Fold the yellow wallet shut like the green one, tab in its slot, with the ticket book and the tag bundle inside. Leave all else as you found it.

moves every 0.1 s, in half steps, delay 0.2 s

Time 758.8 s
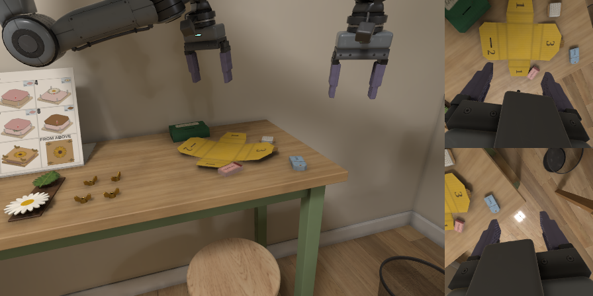C523 R568535392500599515597504476064e583430319 L492527419511598516586499449080e401495396

R434566512523482494500 L515586432515526492500
R439564510521484493500 L515586434513526491500
R446558509519486494500 L516580439512526490500
R454548507516486494500 L514566449508526488500
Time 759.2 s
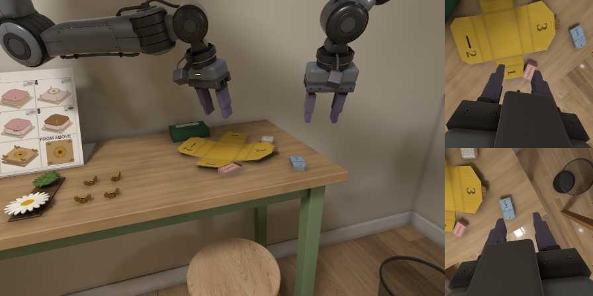C523 R553549394500595532599503490049e581436317 L495546403521594526575502434049e394495401

R466536506512488497500 L511548459503522488500
R481520502507494499500 L504524478502514492500
R495506502 L504506493
hold
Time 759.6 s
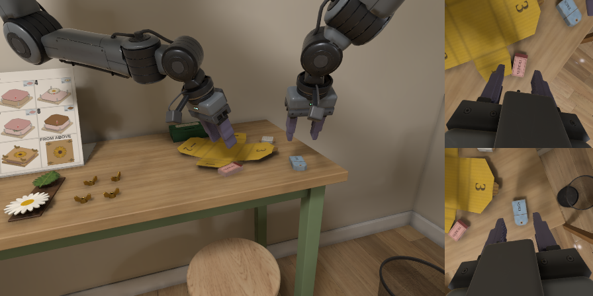C523 R544559396500591542600500500049e578445317 L498559393532591526562500422049e395493405

hold
R500506500 L499502502500514500527
R500514500 L499506502503528499500
R498518499 L499510502504540495500
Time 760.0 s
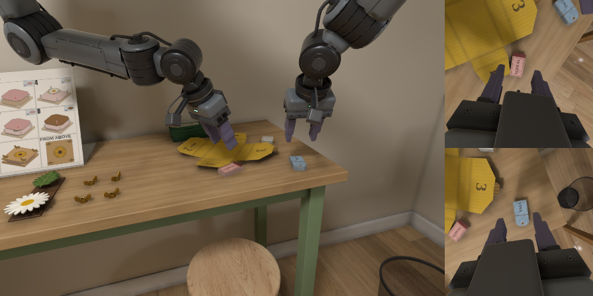C523 R544559396500591542600500500049e577446317 L498559392534591525560500420049e395493405

R501520498 L504512502505550494500
R503522499 L505516503503556495500
R501524498 L507518504502558496500e489492522
R501526498500502500500 L505518503501560498500e504488529
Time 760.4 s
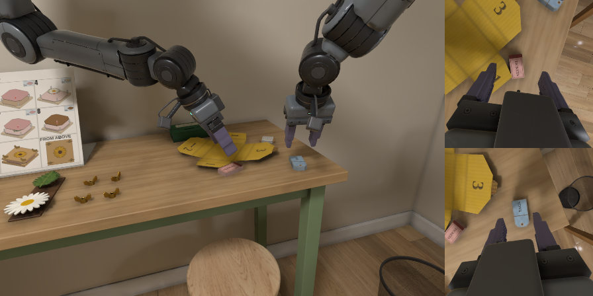C523 R545563396500591542600500500049e576448317 L498561393544589516531501405076e390493407

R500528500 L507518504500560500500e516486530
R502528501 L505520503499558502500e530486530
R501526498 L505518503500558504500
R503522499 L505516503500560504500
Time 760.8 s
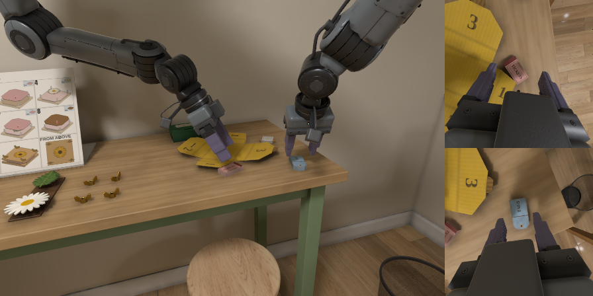C523 R545569395500591542600500499049e575452319 L500566393547588495486502401076e390491413

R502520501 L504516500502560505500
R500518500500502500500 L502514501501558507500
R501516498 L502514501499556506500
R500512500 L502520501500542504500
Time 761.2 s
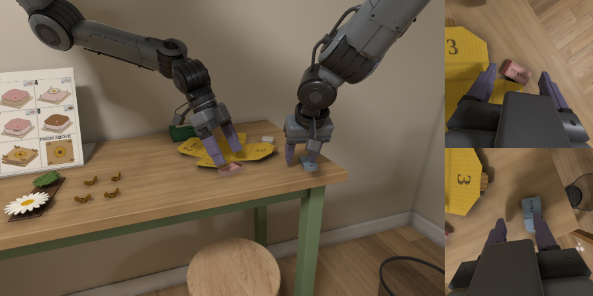C523 R545574395500591542600500499049e573456320 L501569394537590477444502417076e401486420

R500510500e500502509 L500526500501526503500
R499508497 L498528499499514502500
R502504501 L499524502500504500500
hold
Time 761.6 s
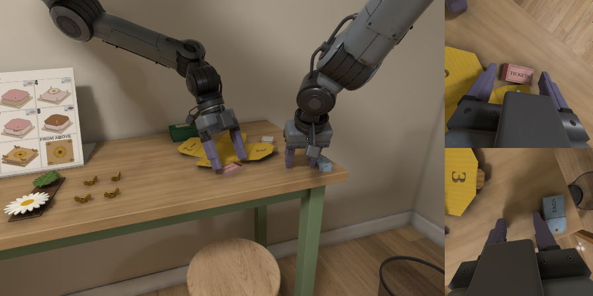C523 R545577395501591542600500498049e572457321 L501574394527591468423500436076e413482422

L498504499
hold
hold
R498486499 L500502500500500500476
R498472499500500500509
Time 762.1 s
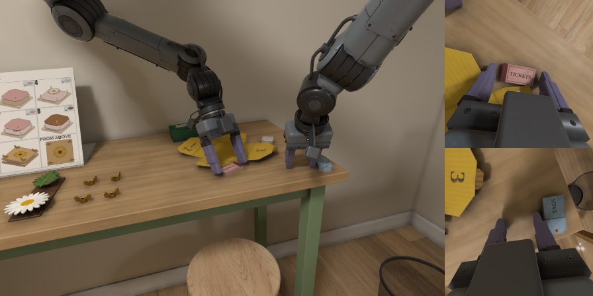C523 R545577395501591542600500498049e572458321 L501577394527591467423500436076e415481420

R510464498
R521464497
R538472494
R551484491
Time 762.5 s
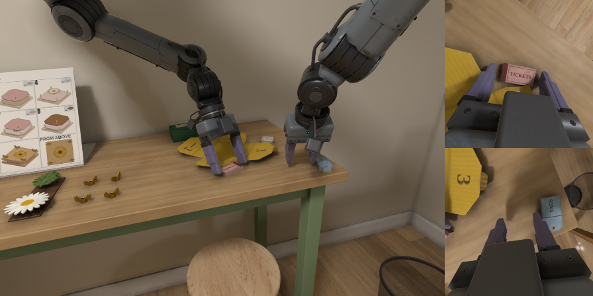C523 R545572395501591542600500498049e574454320 L501577394527591467423500436076e415482420

R554504489500502500500
R549522491 L501500498
R529534496 L504498493500500500493
R512536499 L510494489500500500504
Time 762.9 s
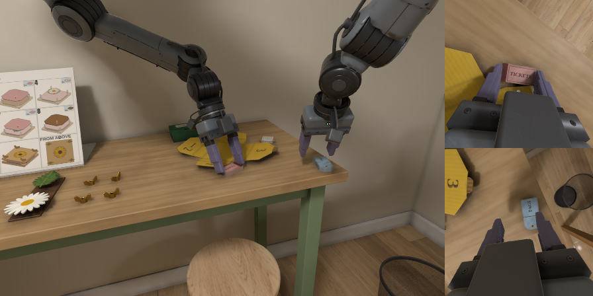C523 R556569393501591542600500497058e576448318 L501577394527591467423500436057e415482420

R503530499 L509478491
R503520499 L504460495499498502500
R500510500 L499438506499496502500
L490426520498492504500
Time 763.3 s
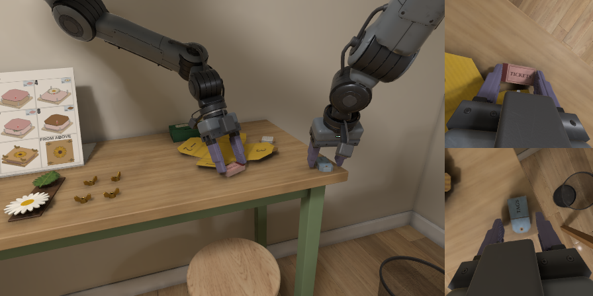C523 R560576393501591542600500497058e575453319 L502575392527591468423500436057e415481420

L474434545500482504500
L456450568500474504500
L443474581500466504500e423494536
L442492587501460503500
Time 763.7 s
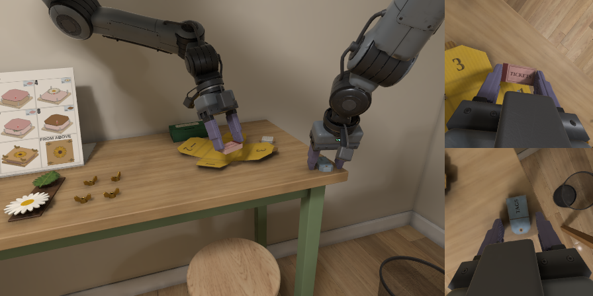C523 R560577392501591542600500497058e574453319 L500560397527591470428498430057e409480426

L449506586501458498500
L457516579503460495500
L476522564503468495500
L495520547500478496500
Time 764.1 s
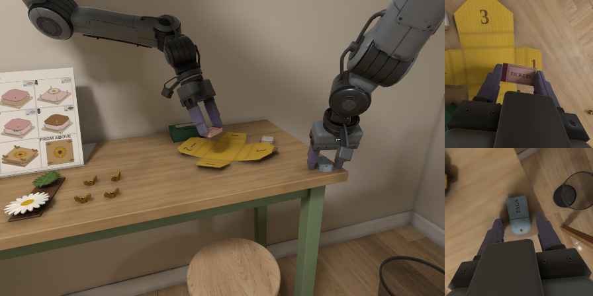C523 R560577393501591542600500497058e574453319 L488557415533592479451498413057e391480432

L505514527499488497500
hold
hold
hold
